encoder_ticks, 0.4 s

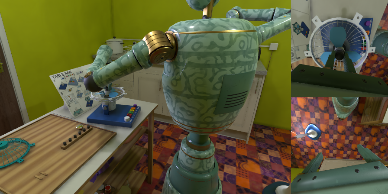R joints 50 117 -25 136 -96 111 -151, 235 -400 401, 0 0 -100, 57 82 1, 110. L joints 44 48 -32 101 116 -140 -151, 457 339 197, 0 -1 -100, -83 -55 1, 26. Torso joints 397. Base. Camera -585 618 573, 82 -42 -38, -46 -89 0
2612,3384,1760,3600,953,3308,331,110,2550,2595,1682,3198,3362,451,334,26,397,0,0,2048

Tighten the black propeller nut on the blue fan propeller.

2612,3383,1758,3602,952,3306,334,110,2529,2571,1721,3195,3374,399,178,0,398,0,0,2048
